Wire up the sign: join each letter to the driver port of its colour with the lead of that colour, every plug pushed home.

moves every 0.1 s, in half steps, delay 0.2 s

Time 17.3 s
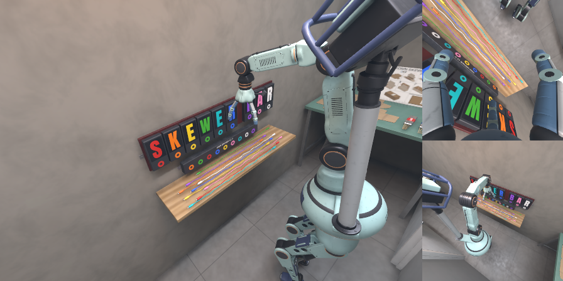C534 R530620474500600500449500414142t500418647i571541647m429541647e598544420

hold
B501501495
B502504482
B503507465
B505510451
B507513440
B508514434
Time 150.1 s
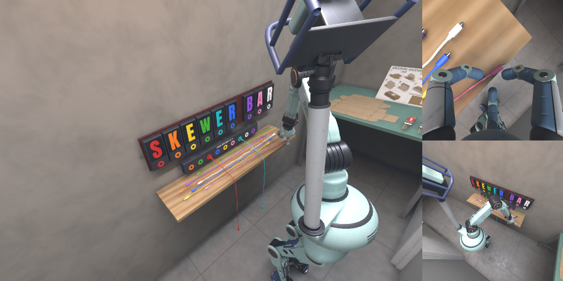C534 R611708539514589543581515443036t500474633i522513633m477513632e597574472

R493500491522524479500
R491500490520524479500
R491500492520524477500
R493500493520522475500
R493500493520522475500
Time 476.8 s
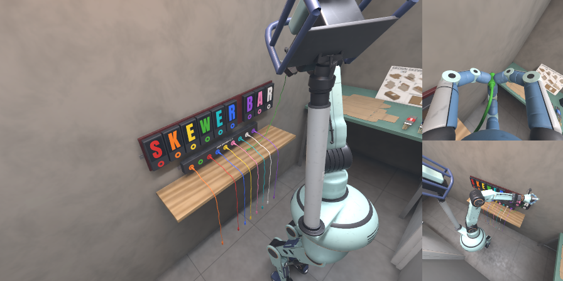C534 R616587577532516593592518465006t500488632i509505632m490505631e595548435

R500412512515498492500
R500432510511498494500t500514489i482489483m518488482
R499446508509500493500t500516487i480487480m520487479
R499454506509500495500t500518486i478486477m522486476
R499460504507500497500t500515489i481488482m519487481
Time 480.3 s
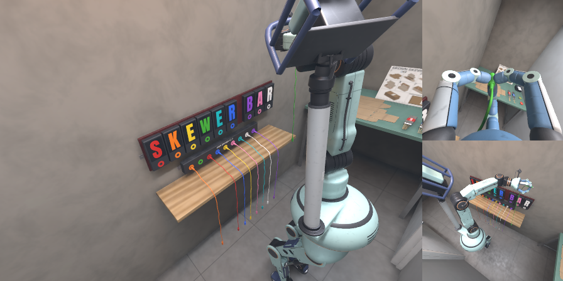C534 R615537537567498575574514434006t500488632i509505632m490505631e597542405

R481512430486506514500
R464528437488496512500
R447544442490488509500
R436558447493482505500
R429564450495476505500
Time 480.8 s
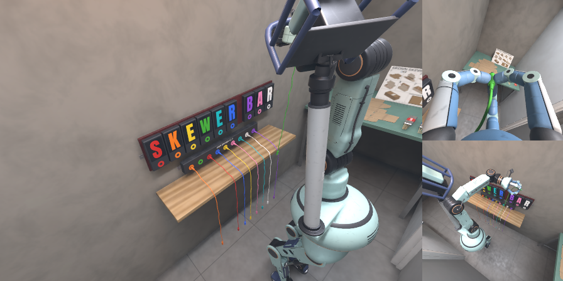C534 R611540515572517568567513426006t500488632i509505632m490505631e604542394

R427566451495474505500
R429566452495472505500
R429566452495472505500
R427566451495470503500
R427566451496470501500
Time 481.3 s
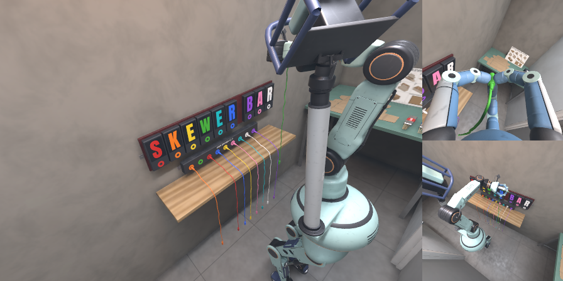C534 R592557500555523581581512442006t500488632i509505632m490505631e619544388

R427568451494470501500
R429566452494470499500
R425568451496470497500
R425566451497472493500i478485476
R425566453497474491500
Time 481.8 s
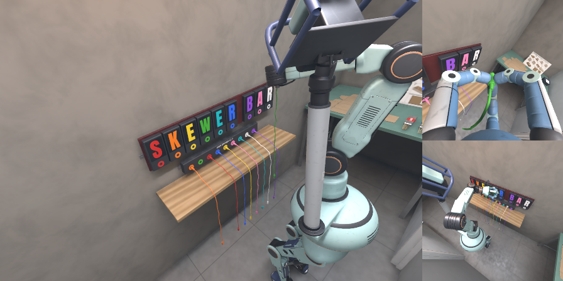C534 R574573488533526591592511463006t500488632i509505632m490505631e632546395

R423568451498474489500
R425566451498476486500
R427566451501478484500
R425566451503480482500
R425564451505482483500
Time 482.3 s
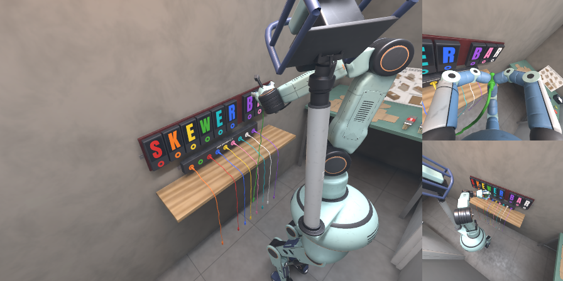C534 R553592475512526596599502487006t500488632i509505632m490505631e625544408

R425566451505482483500
R425568451507484483500
R427566451509486485500
R425568449509486485500t499518486i479487479m522486476
R427566451508488489500t499515488i483489484m519487481
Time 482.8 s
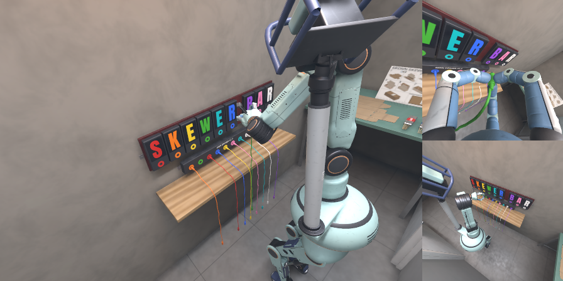C534 R532610461499520598599485504006t500488632i509505632m490505631e596542412

R429564452509490493500t499517487i481488481m521486478
R431564452509490495500t499516487i481488482m520487479
R436558457509490497500t499515488i483489484m519488481
R452542470504494501500t499517487i481487481m521486478
R469528481502496502500t499516487i482488482m520487479
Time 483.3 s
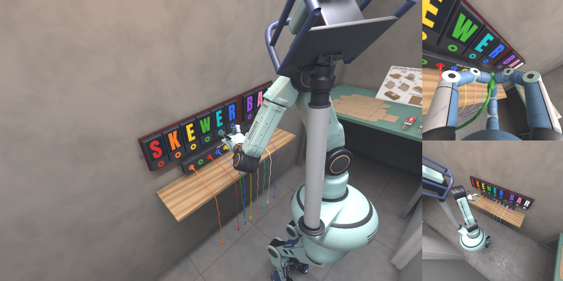C534 R510630446490511599596474513006t500488632i509505632m490505631e562551403

R488512490t499514489i484489485m518488482
R496504497t499514490i485490486m518488483
Rt499514490
hold
hold
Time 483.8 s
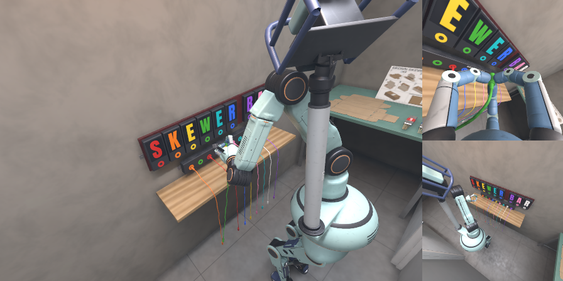C534 R503636441486508599595474515006t500488632i509505632m490505631e552557399

hold
hold
R495510505503496496500t499515488i483488484m519487480
R488526512508492491500t499517487i481488482m521486478
R478548521511488486500t499517486i481488481
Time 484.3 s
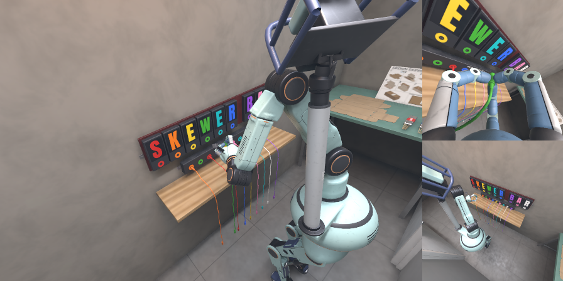C534 R503636441486508599595474515006t500488632i509505632m490505631e552557399

R471568530511482482500t499517486
R465580537511478482500t499518485i480487479m522486475
R463586538509476481500t499520483i477485476m525484472
R461588538505476483500t499522480i475484471m526483467
R461590540502476486500t499523479i474484469m527483466
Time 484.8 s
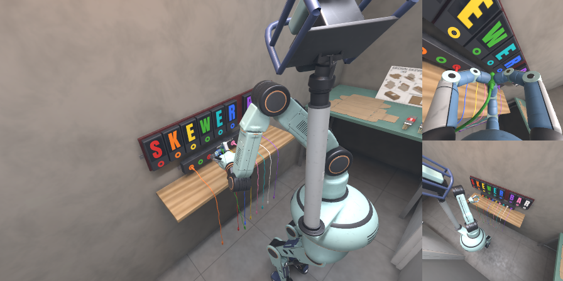C534 R496651448474501597588460524006t500488632i509505632m490505631e539568401

R461586540500478490500
R459588542497478491500t499523478
R459590540497478493500
R459588540496478497500
R459584542494480499500
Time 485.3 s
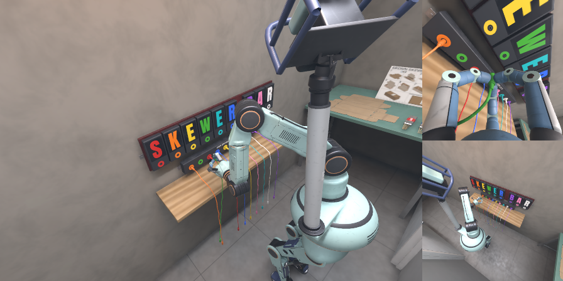C534 R484675458455503589576449540006t500488632i509505632m490505631e524587411

R461574542494482499500
R462556542496486499500
R465536539498490502500
R473518530498494502500
R483504519
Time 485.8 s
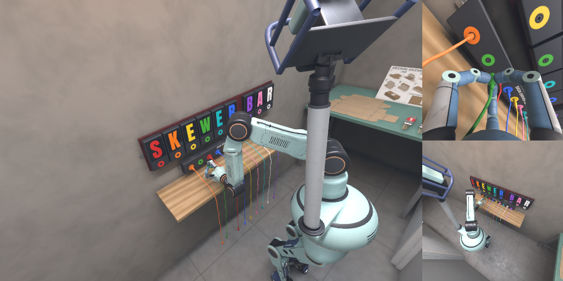C534 R474695468442506581568449553006t500488632i509505632m490505631e518605425

R492498511t499522480i475484472m527484468
Rt499519484i478486478m524485474
R500500500t499517486i481488481m521486477
Rt499517486
Rt499517486
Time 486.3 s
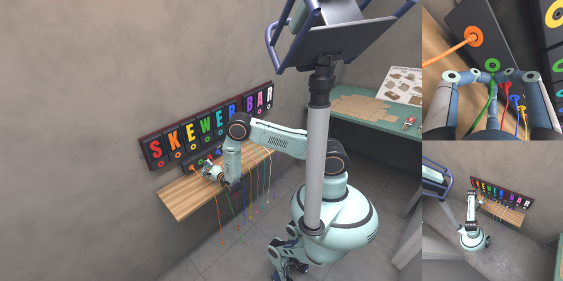C534 R469698474439507579567450556006t500488632i509505632m490505631e518607429

hold
hold
hold
hold
hold
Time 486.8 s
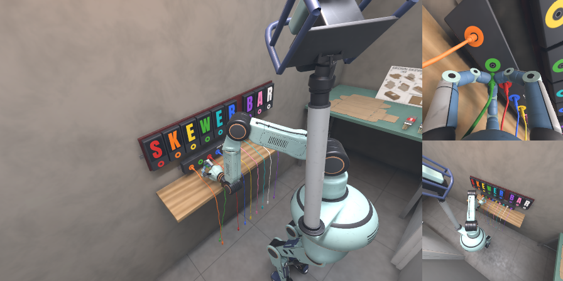C534 R469698474439507579567450556006t500488632i509505632m490505631e518608429

hold
hold
hold
hold
hold
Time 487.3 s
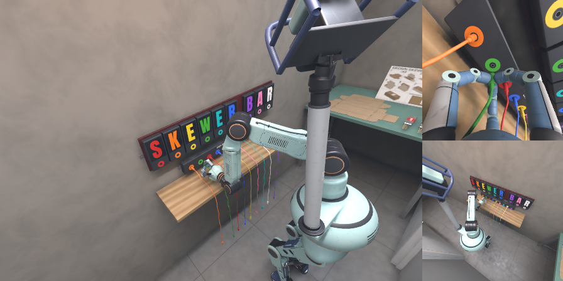C534 R469698474439507579567450556006t500488632i509505632m490505631e518608429

hold
hold
hold
hold
hold
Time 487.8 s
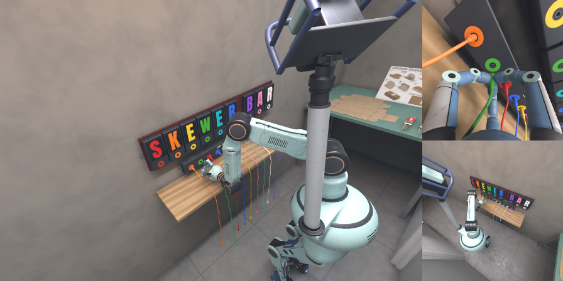C534 R469698474439507579567450556006t500488632i509505632m490505631e518608429

hold
hold
hold
hold
hold
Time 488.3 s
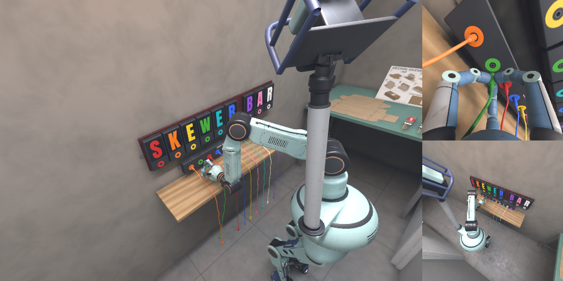C534 R469698474439507579567450556006t500488632i509505632m490505631e518608429

hold
hold
hold
hold
hold
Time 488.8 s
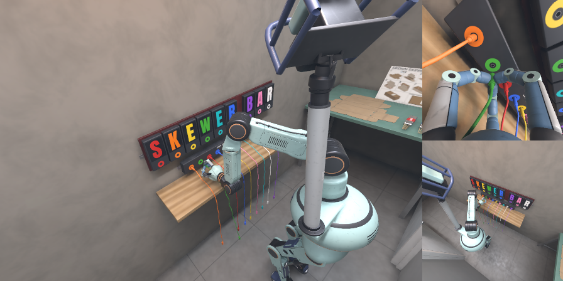C534 R469698474439507579567450556006t500488632i509505632m490505631e518608429

hold
hold
hold
hold
hold
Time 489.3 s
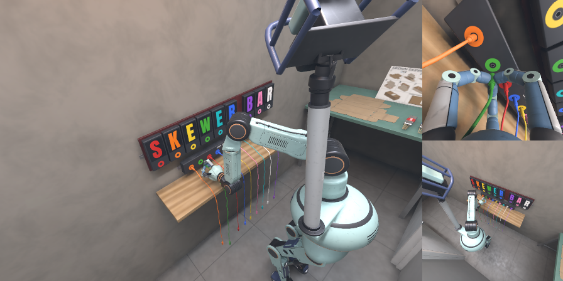C534 R469698474439507579567450556006t500488632i509505632m490505631e518608429

R495500507502500500500
R487500514504500501500
R482502521504498503500
R480502523504498503500
R480500521
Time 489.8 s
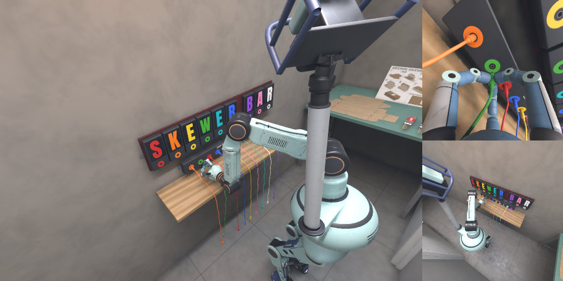C534 R468698476439505579567450555006t500488632i509505632m490505631e518608429

R483500519
R485500520
R485500520t499519484i478487478m524485473
R483500519500500502500t499521482i476485474m526484469
R485500518t499523479i474484470m528483465
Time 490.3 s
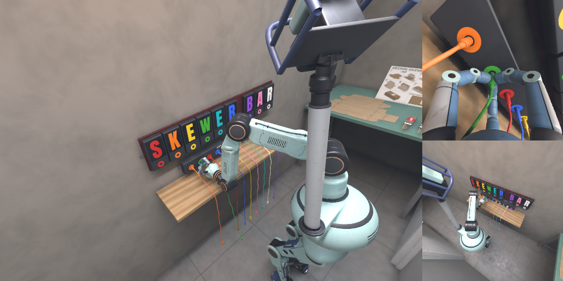C534 R464699480439504579567449554007t500488631i509505632m490505631e519611432

Rt500522480i472484466m528484468
Rt500522481m528484469
hold
hold
hold
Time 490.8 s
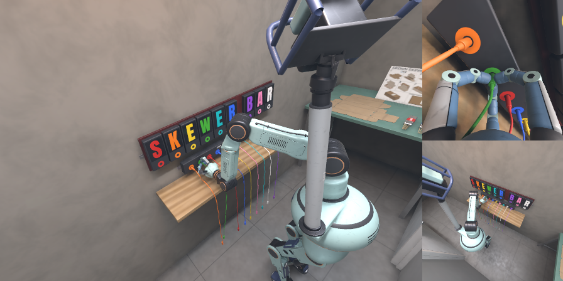C534 R463699481438503579567450555007t500488631i510505632m490506630e519611433

hold
hold
hold
hold
hold
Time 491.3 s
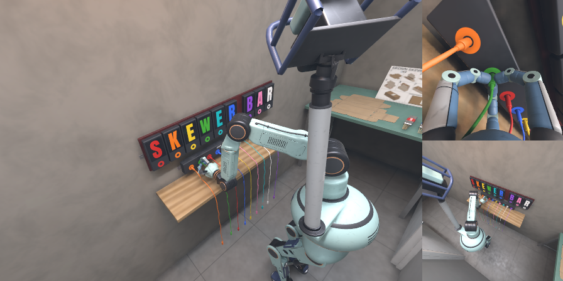C534 R463699481438503579567450555007t500488631i510505632m490506630e519611433

hold
hold
hold
hold
hold
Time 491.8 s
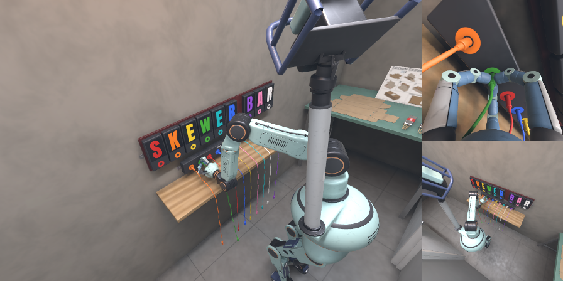C534 R463699481438503579567450555007t500488631i510505632m490506630e519611433

hold
hold
hold
hold
hold
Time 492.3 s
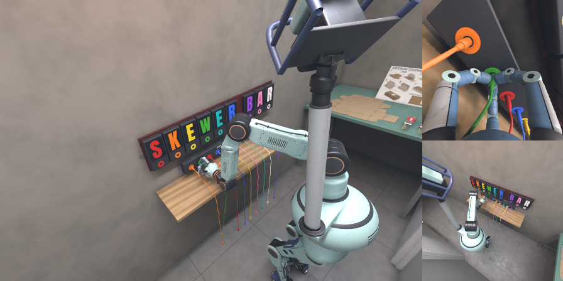C534 R463699481438503579567450555007t500488631i510505632m490506630e519611433

hold
hold
hold
R495500507
R500500500
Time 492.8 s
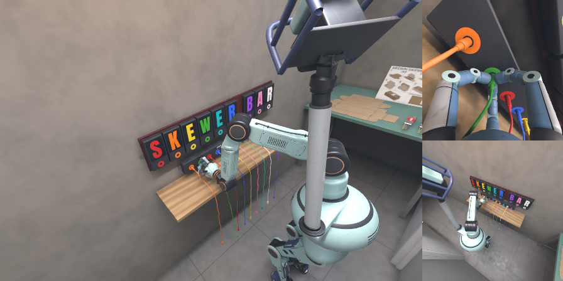C534 R463699481438503579567450555007t500488631i510505632m490506630e519611433

R502500498
hold
hold
Rt500521481i473485468m526485470
Rt500518485i476486474m523487476
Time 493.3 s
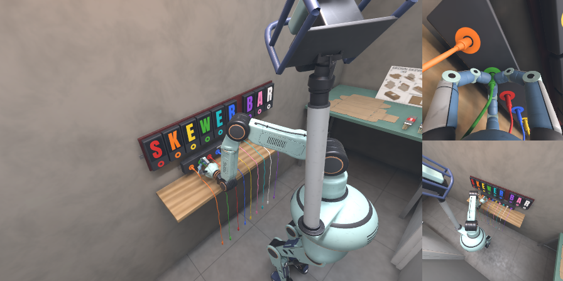C534 R463699481438503579567450555006t500488631i509505632m490505631e519611433

hold
Rt500520482i474485469m526485471
Rt500522479i472484465m528484467
hold
hold
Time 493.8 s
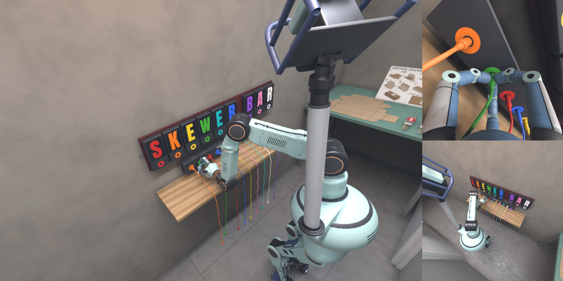C534 R463699481439503579567450555006t500488631i509505632m490505631e519611433

hold
hold
hold
hold
hold
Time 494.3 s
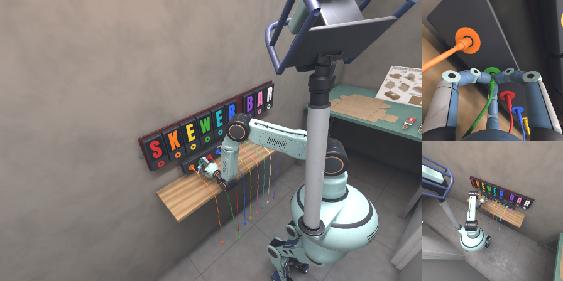C534 R463699481439503579567450555006t500488631i509505632m490505631e519611433

hold
hold
hold
hold
hold
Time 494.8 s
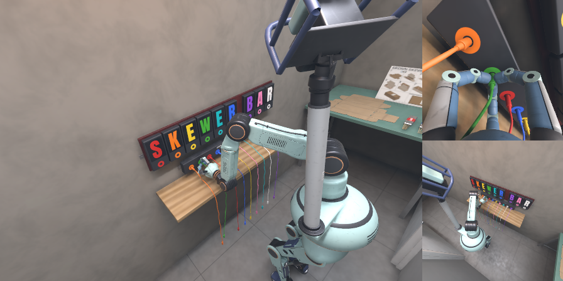C534 R463699481439503579567450555006t500488631i509505632m490505631e519611433

hold
hold
hold
hold
hold
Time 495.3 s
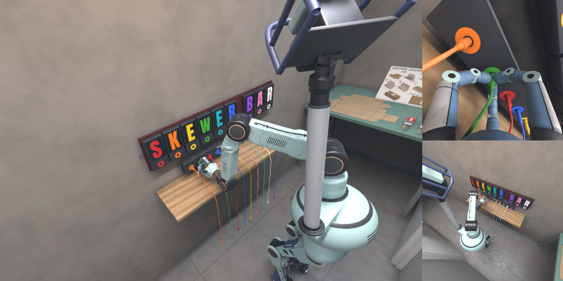C534 R463699481439503579567450555006t500488631i509505632m490505631e519611433

hold
hold
hold
hold
hold
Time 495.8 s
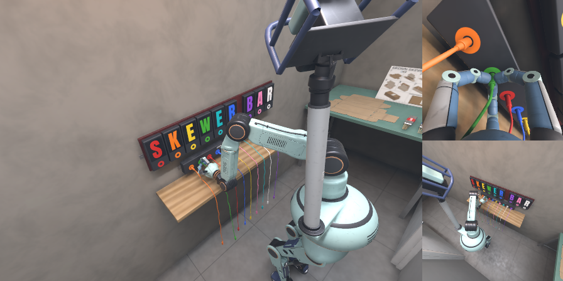C534 R463699481438503579567450555006t500488631i509505632m490505631e519611433

hold
hold
hold
hold
hold
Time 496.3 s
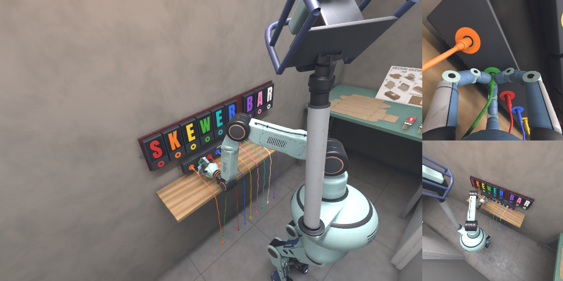C534 R463699481438503579567450555006t500488631i509505632m490505631e519611433

hold
hold
hold
hold
hold
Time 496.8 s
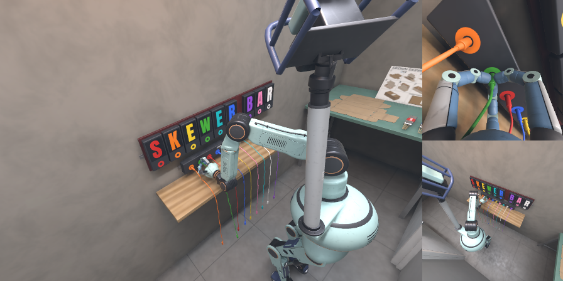C534 R463699481438503579567450555006t500488631i509505632m490505631e519611433

hold
hold
hold
hold
hold
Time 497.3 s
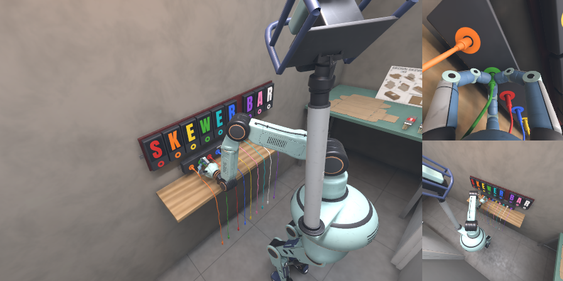C534 R463699481438503579567450555006t500488631i509505632m490505631e519611433

hold
hold
hold
hold
hold
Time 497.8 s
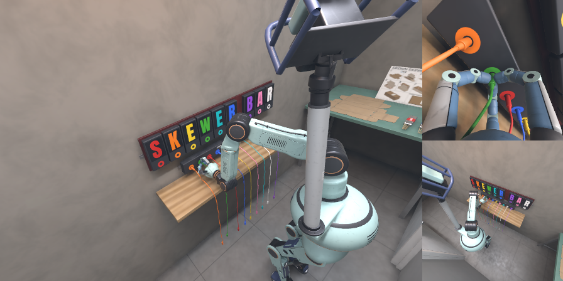C534 R463699481438503579567450555006t500488631i509505632m490505631e519611433

hold
hold
hold
hold
hold
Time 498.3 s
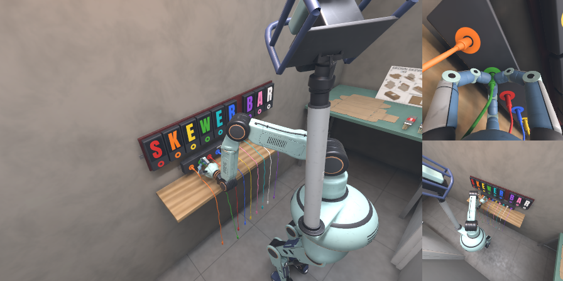C534 R463699481438503579567450555006t500488631i509505632m490505631e519611433

hold
hold
hold
hold
hold
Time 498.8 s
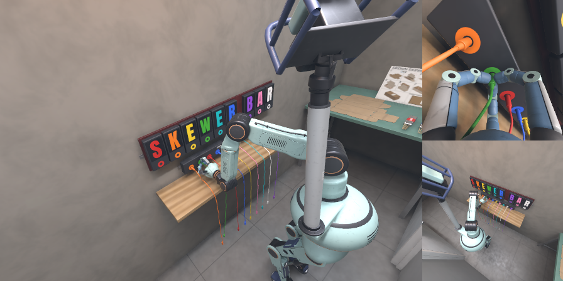C534 R463699481438503579567450555006t500488631i509505632m490505631e519611433

hold
hold
hold
hold
hold
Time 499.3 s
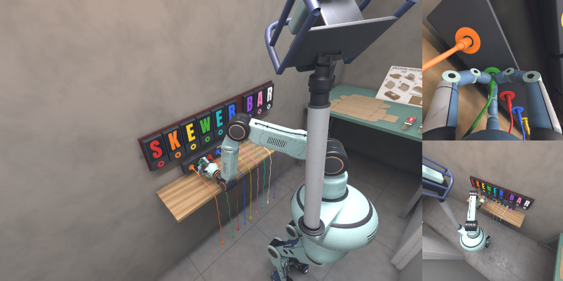C534 R463699481438503579567450555006t500488631i509505632m490505631e519611433

hold
hold
hold
hold
hold
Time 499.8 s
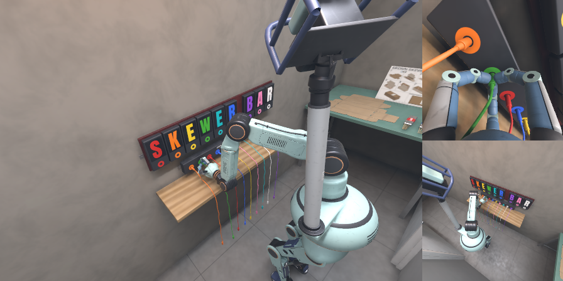C534 R463699481438503579567450555006t500488631i509505632m490505631e519611433

hold
hold
hold
hold
hold
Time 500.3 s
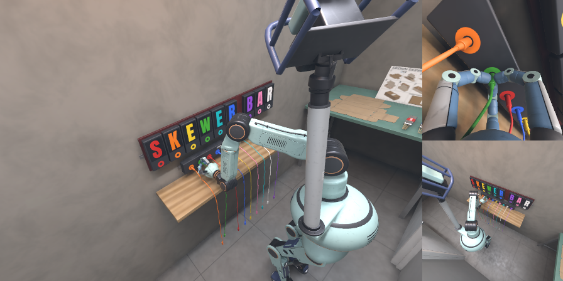C534 R463699481438503579567450555006t500488631i509505632m490505631e519611433

hold
hold
hold
hold
hold
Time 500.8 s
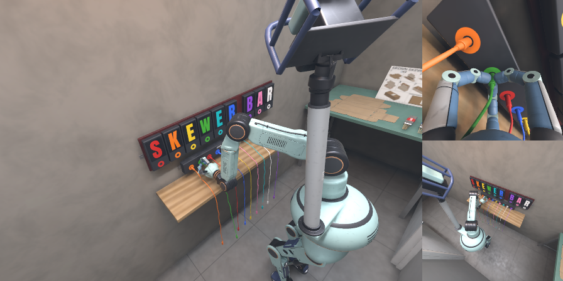C534 R463699481438503579567450555006t500488631i509505632m490505631e519611433

hold
hold
hold
hold
hold
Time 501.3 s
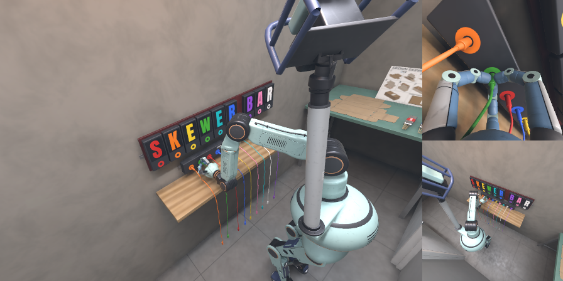C534 R463699481438503579567450555006t500488631i509505632m490506631e519611433

hold
hold
hold
hold
hold
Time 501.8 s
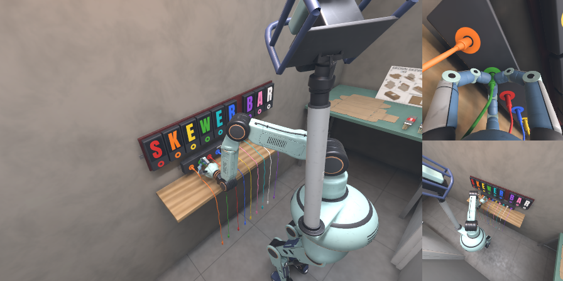C534 R463699481438503579567450555006t500488631i509505632m490506631e519611433

hold
hold
hold
hold
hold
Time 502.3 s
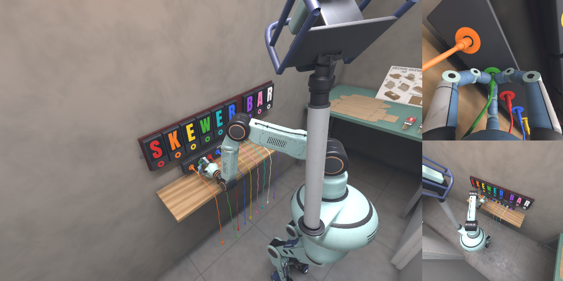C534 R463699481438503579567450555006t500488631i509505632m490506631e519611433

hold
hold
hold
hold
hold
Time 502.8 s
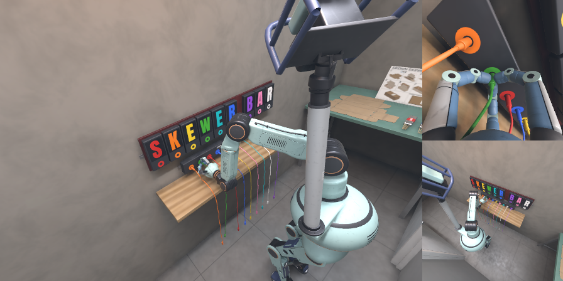C534 R463699481438503579567450555006t500488631i509505632m490506631e519611433

hold
hold
hold
hold
hold
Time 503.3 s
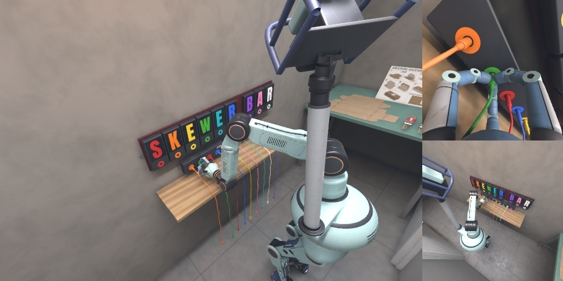C534 R463699481438503579567450555006t500488631i509505632m490506631e519611433

hold
hold
hold
hold
hold
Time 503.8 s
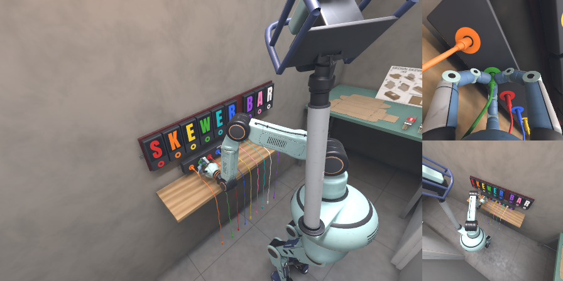C534 R463699481438503579567450555006t500488631i509505632m490506631e519611433

hold
hold
hold
hold
hold
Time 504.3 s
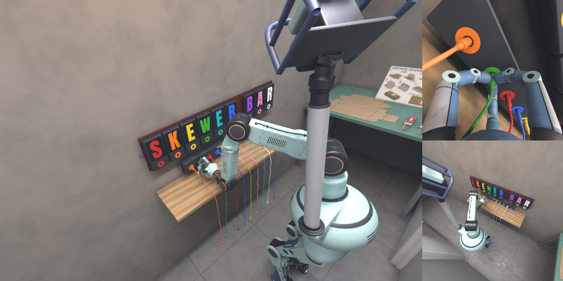C534 R463699481438503579567450555006t500488631i509505632m490506631e519611433

hold
hold
hold
hold
hold
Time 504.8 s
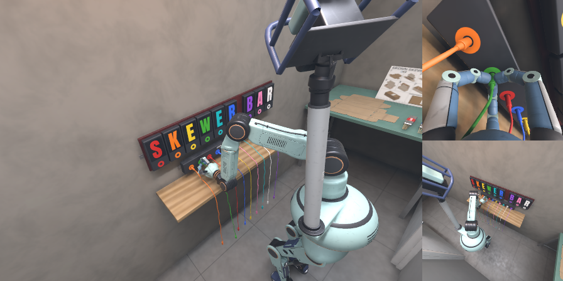C534 R463699481438503579567450555006t500488631i509505632m490506631e519611433

hold
hold
hold
hold
hold
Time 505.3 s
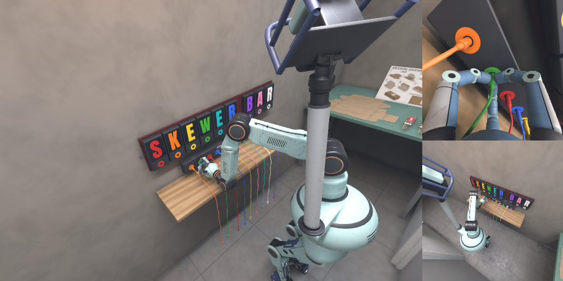C534 R463699481438503579567450555006t500488631i509505632m490506631e519611433

hold
hold
hold
hold
hold
